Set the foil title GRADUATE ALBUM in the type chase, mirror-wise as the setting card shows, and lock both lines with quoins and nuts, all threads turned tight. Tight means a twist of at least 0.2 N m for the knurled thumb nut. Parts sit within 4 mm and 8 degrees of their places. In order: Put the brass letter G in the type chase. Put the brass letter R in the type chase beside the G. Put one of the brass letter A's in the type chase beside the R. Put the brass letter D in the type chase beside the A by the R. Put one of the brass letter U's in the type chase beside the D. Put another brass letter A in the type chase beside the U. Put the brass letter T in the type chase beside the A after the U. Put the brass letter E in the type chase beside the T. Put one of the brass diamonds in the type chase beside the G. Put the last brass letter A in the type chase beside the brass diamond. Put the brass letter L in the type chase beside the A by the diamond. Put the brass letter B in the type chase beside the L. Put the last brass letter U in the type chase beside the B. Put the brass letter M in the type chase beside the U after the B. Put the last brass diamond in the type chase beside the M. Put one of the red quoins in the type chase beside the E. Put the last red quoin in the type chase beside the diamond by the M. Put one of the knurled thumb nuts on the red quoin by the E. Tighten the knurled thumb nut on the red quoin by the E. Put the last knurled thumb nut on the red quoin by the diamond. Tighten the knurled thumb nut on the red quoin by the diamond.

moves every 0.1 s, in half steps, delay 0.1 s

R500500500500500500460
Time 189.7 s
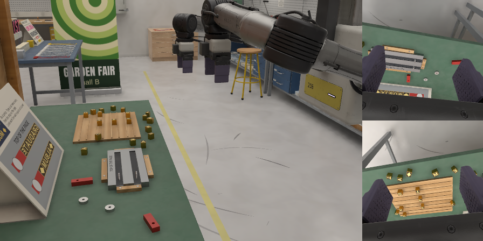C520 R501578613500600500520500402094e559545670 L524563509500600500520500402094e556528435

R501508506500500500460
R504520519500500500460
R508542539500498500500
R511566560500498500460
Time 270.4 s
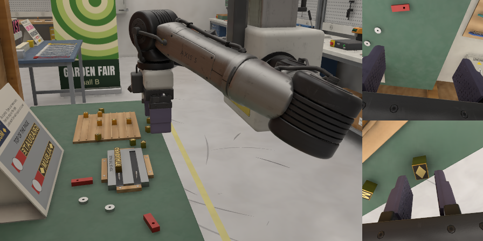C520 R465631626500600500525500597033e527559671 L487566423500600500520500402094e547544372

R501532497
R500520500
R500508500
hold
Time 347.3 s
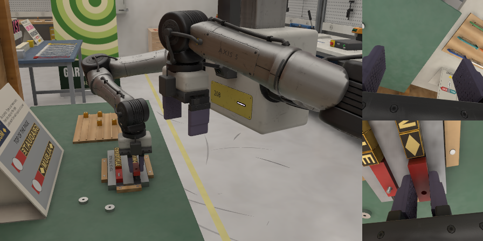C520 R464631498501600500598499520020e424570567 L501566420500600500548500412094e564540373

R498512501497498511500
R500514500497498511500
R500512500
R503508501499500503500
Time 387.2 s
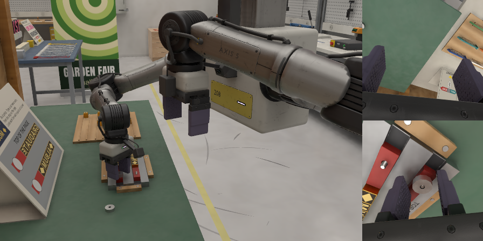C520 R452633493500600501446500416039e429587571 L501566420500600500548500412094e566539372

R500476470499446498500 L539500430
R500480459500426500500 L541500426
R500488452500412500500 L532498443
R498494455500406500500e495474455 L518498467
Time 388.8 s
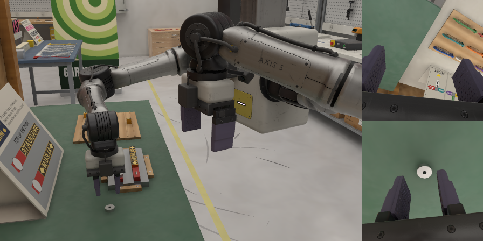C520 R450628459501600500596499529039e430574538 L511566402500600500548500412094e582544372

hold
hold
hold
hold
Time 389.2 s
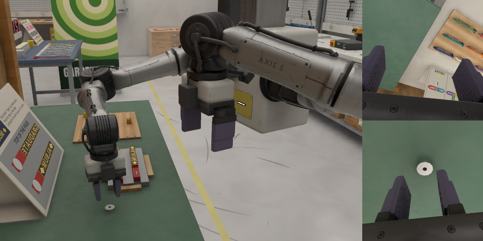C520 R451629457500600499592500539039e431574536 L511566403500600500548500412094e582544372

R500508500
R501520502
R503536501503498501500
R503544501
R504538500
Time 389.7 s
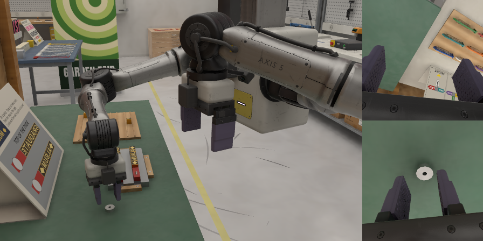C520 R451634457500600500592500539039e431576536 L511566403500600500548500412094e582544372

R503526501
R501512502
hold
R500500500
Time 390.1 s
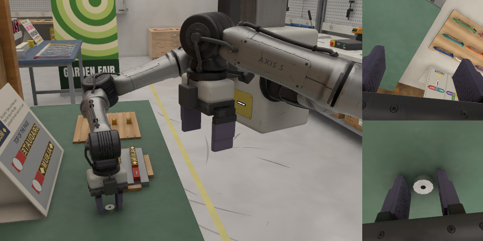C520 R451640457500600500592500539039e432580536 L511566403500600500548500412094e582544372

hold
R500500500500500500476
hold
hold
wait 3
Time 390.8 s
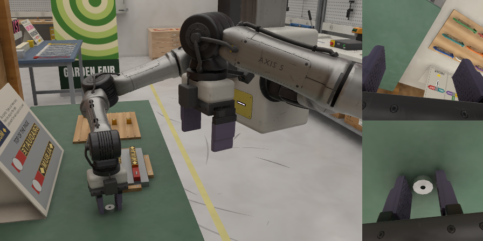C520 R451640457500600500592500539031e432580536 L511566403500600500548500412094e582544372

hold
hold
R500498500
R500482500
R501462502500496500500
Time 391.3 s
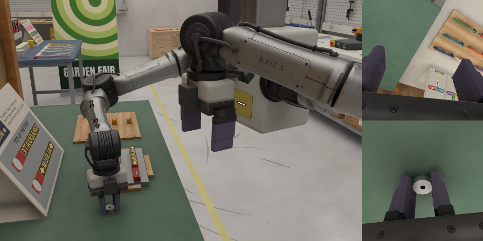C520 R451639457500600500592500539024e432580536 L511566403500600500548500412094e582544372

R504448511500478500500
R506444522500454500500e485460518
R512458537500430500500e483464528
R516480546500414500500e485474534
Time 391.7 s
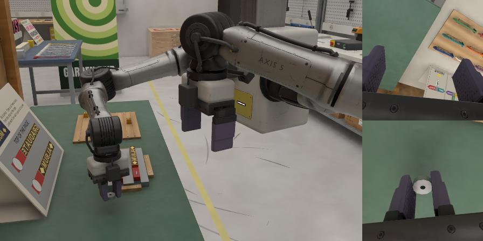C520 R452628461500600500580500560024e429572540 L511566403500600500548500412094e582544372

R517494548502404499500
R515498544502402499500
R514498541500402500500
R514498541500402500500
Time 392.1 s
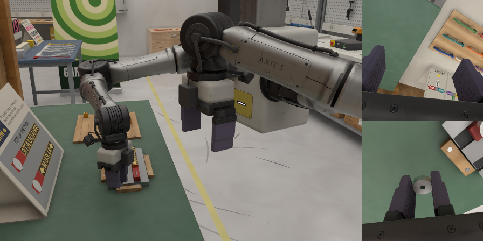C520 R456627470500600500530500595024e427569545 L511566403500600500548500412094e582544372

R514500541500400500500
R513500539501400497500e492482527
R513500539502402499500e492482527
R514500541500402500500e494484526
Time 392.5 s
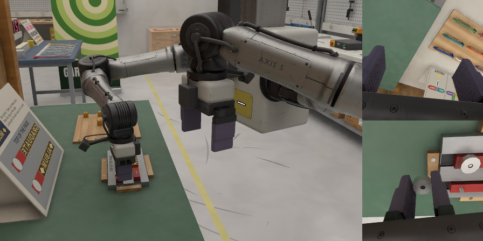C520 R459627478500600500457500590024e425567552 L511566403500600500548500412094e582544372

R515500544500402500500e494488531
R516502546500404500500e493486533
R516504546500410500500e496488530
R515508544502420499500e496492530
